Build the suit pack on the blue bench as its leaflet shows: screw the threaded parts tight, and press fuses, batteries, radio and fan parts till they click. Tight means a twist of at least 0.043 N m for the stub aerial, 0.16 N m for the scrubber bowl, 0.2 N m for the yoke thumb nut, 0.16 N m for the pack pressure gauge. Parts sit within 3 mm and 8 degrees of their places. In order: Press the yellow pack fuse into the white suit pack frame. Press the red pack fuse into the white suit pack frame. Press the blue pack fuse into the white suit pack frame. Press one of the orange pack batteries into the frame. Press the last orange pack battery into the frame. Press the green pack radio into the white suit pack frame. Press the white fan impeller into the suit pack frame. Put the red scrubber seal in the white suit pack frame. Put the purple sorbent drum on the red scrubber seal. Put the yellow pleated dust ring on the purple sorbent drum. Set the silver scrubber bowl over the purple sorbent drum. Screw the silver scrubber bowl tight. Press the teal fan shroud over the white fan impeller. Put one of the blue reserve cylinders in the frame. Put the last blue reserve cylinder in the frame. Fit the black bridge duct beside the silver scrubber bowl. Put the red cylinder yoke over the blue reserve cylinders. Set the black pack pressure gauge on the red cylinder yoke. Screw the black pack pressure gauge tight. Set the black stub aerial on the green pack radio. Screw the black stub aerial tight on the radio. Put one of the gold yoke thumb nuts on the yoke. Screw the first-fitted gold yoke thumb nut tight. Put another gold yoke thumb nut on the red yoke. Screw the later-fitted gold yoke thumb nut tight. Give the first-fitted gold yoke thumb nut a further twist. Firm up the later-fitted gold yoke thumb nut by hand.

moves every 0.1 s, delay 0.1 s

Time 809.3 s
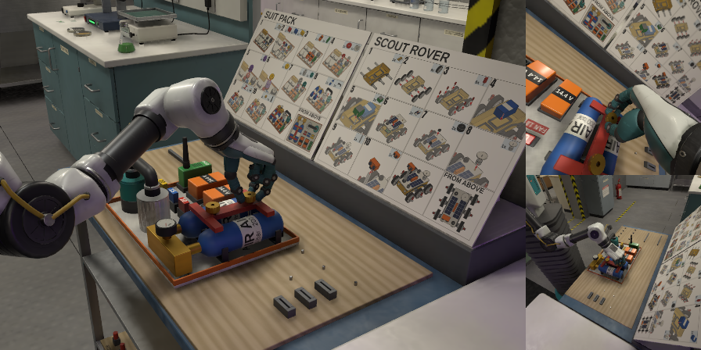C524 R493614480500600500588500547014t514532624i526558626m504562625r490543556l478542551e423586406

hold
hold
hold
R499497499499509500500t510529488i494483493
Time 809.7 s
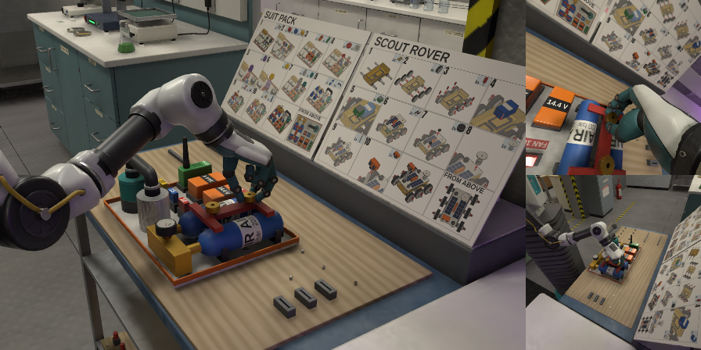C524 R493614480500600501594500533013t512532623i526558626m504563625r490543556l478542551e420586411

R499497499499516500500
R498497499499513500500
hold
hold
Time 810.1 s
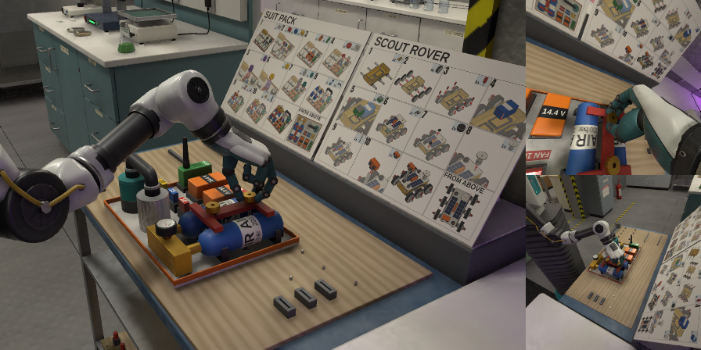C524 R493614480500600500598500517014t512532623i524559626m504563625r490543556l478542551e418585415

R499497497500509500500
R499498497500516500500
R498497498499513500500t512529487i496482492
hold
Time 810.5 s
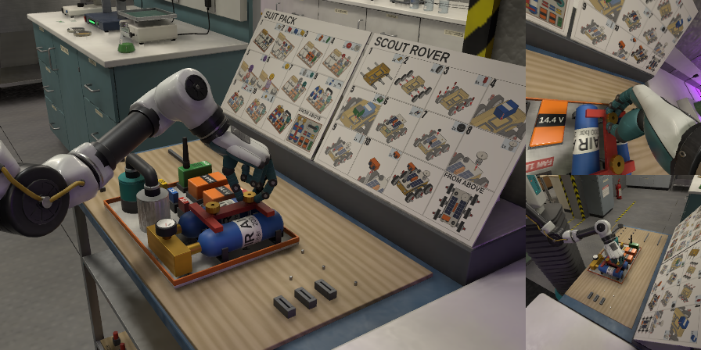C524 R493614480500600501600500504014t511532623i524559626m504563625r490543556l478542551e418584417

hold
hold
R498498497500509500500
R499498497500516500500
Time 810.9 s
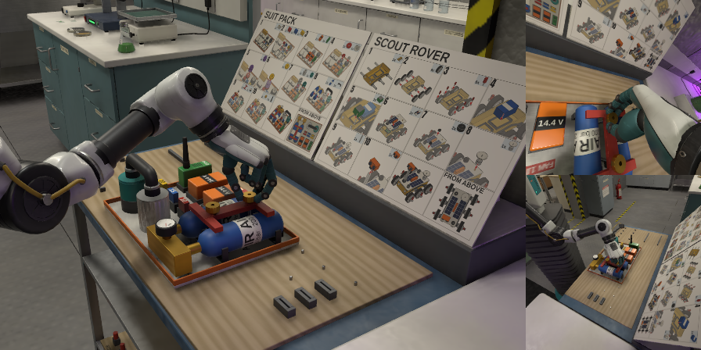C524 R493614480500600501600500501014t511532623i524558626m504563625r490543556l478542551e417584418

R498497497499513500500
hold
Rt513529488
hold
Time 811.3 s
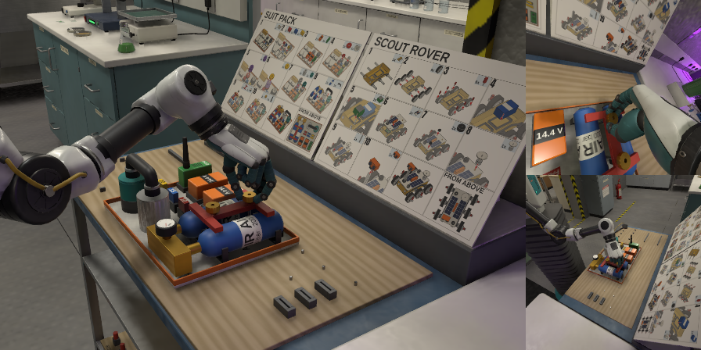C524 R493614480500600500599500487014t511532623i524558626m504563625r490543556l478542551e417582422

R498497497500502500500
R498498497500510501500
R498498497499516501500
R498497497499513500500t514529488i496482492
hold
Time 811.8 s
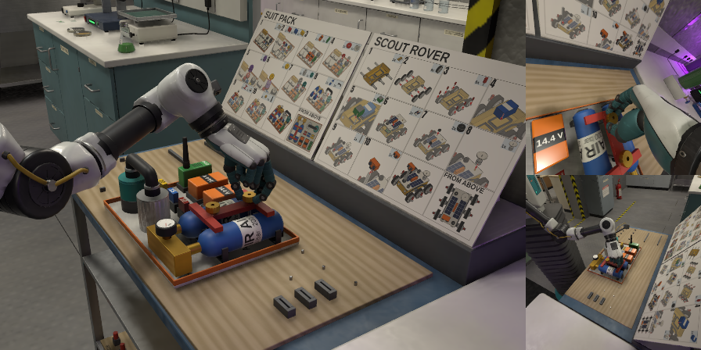C524 R493614480500600501597500475014t511532623i524558626m504563625r490543556l478542551e417580425

hold
R498498496499509501500
R498498496499517501500t515530487
R498497497499514500500
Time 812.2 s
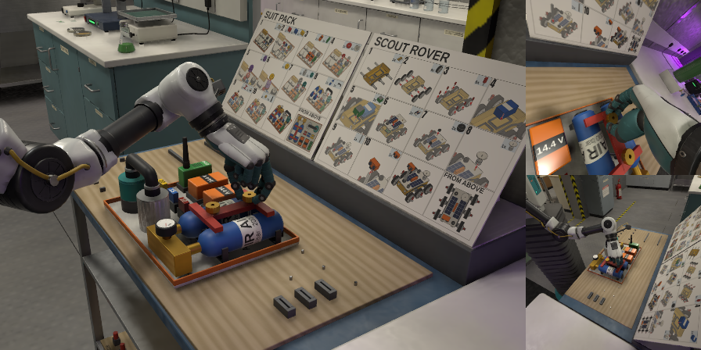C524 R493614480500600501593500464014t511532623i525558625m504563625r490543556l478542551e418578428

hold
R497497496
R497497496500501501500
hold
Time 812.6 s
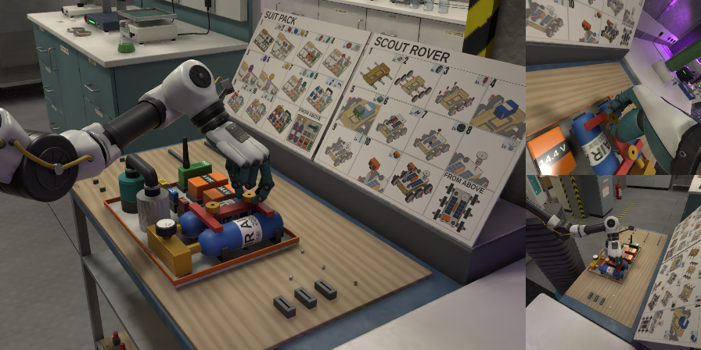C524 R493614480501600500590499457014t511532623i525557625m504564625r490543556l478542551e418577429

hold
R497498496499510500500
R497498496499517500500t516530487i495482492m501480490
R497497496499514501500
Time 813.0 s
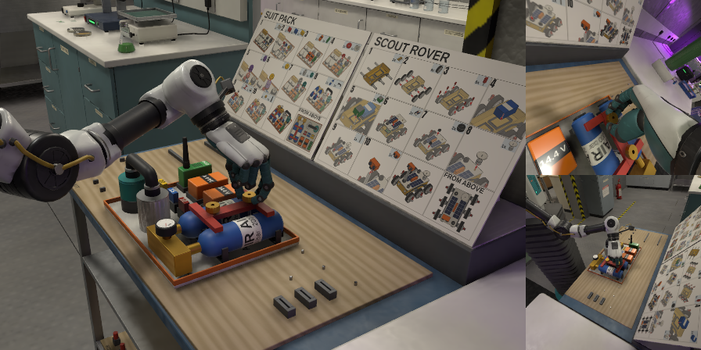C524 R493614480501600501588500453014t511532623i525557625m505564625r490543556l478542551e418576430

hold
Rt517531486i497482492m498481491
R495498496t498527488i499485494m498483493
Rt492514494i500488495m497487495
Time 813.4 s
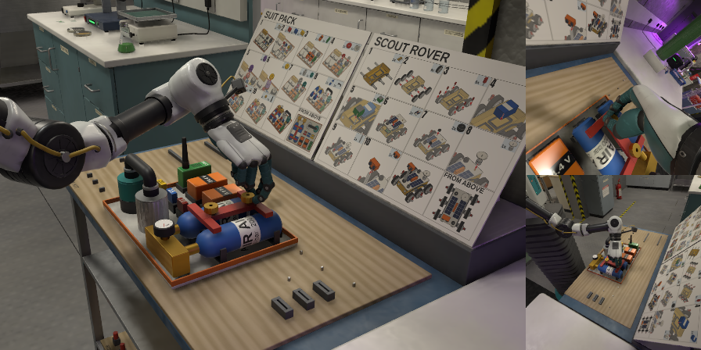C524 R494614479501600500582499443000t527547619i521553624m508559623r490543556l478542551e419574432

Rm498488495
Rt493513495
Rt494503499i498494497m500494497r500499502l500499501
Rt491487504i499506500m501505500r500499504l501499503
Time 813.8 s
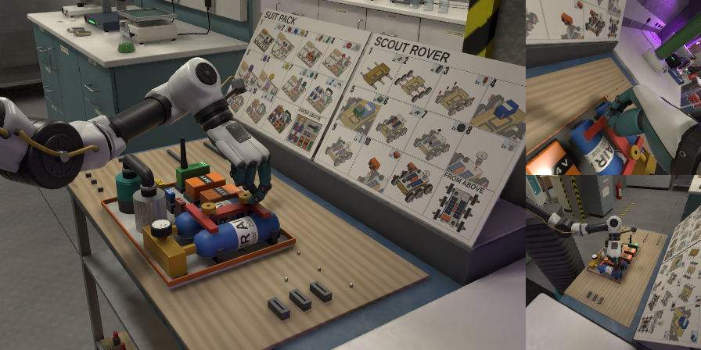C524 R494614479501600500582499442000t527548619i524555625m506558624r490543556l478542551e419573433

Rt489477505i500513500m501511501r500498508l501498507
Rt489475506i501512501m501511501r500499505l501499505
Rt487473506
Rt488477503i500503500m500502500r500500502l500500502
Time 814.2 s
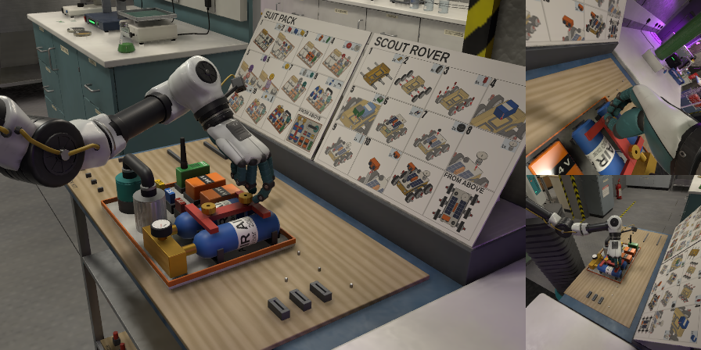C524 R494613480501600500582499442013t523538621i524566625m507567625r490541563l479540557e419573433

Rt495492500
Rt501502500r500500502l500500502
Rt503506500
R499497500r500499501
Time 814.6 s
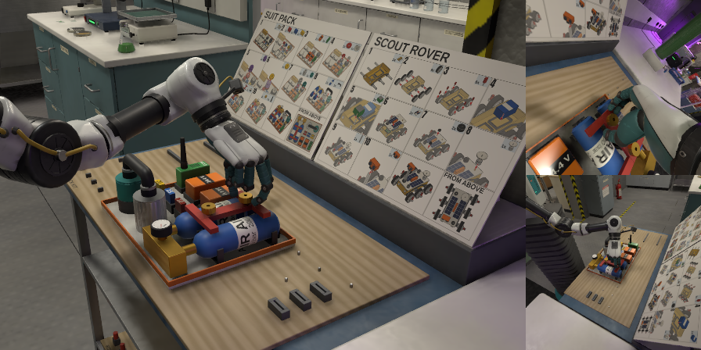C524 R493614479500600500582500442034t513521625i524569625m507570625r490541565l478540559e419573433

R499494500
R498490500
R498484499
R499481499
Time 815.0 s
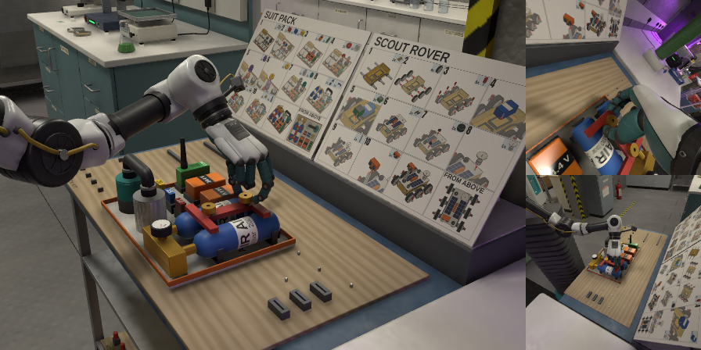C524 R493612479500600500582500443030t515524625i524569625m507570625r490540566l478540559e419573433

R499487499
R499495500
hold
hold
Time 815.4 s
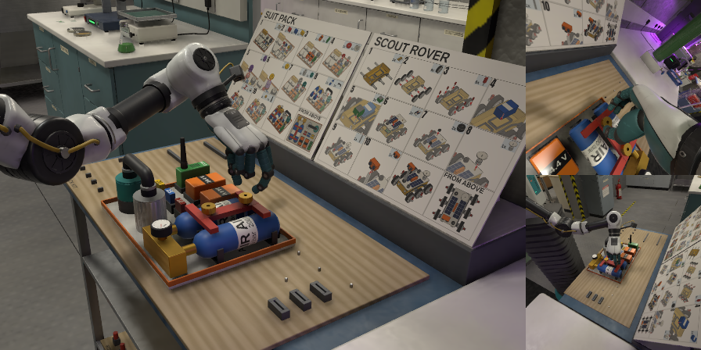C524 R493608479500600500582500443030t515524625i524569625m507570625r490540566l478540559e420573434

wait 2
R499498499
R500499500
hold
R499498500
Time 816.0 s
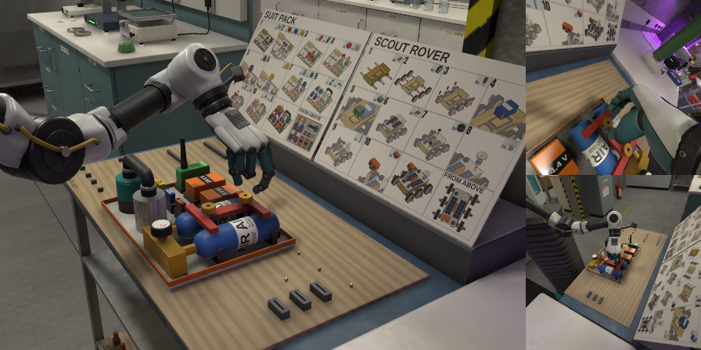C524 R493608480500600500582500443030t515524625i524569625m507570625r490540566l478540559e420572434

hold
Rt500499500i500502500m500501500
R497495498500492500500
R496490497500479500500
R494489496501471500500
